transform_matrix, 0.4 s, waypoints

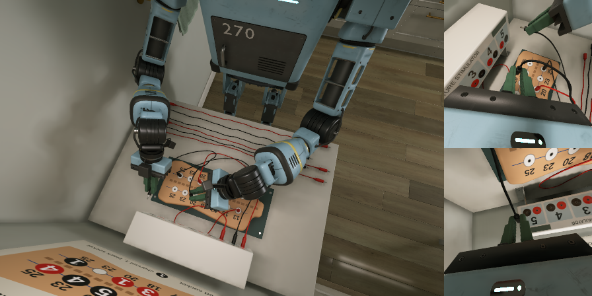R 563 -197 150, 68 0 -73, 0 100 0, 10. L 540 -53 156, 33 -74 -59, -94 -28 -18, 11. Base. Camera 580 85 836, -30 -14 -94, -31 95 -5
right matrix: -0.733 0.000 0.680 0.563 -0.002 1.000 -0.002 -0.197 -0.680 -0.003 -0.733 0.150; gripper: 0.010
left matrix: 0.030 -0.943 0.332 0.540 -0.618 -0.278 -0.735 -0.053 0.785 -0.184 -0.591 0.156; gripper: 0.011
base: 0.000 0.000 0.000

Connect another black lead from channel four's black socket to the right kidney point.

right matrix: -0.735 0.001 0.679 0.563 -0.001 1.000 -0.003 -0.197 -0.679 -0.003 -0.735 0.149; gripper: 0.000
left matrix: 0.290 -0.901 0.323 0.532 -0.611 -0.434 -0.662 -0.102 0.737 -0.005 -0.676 0.127; gripper: 0.000
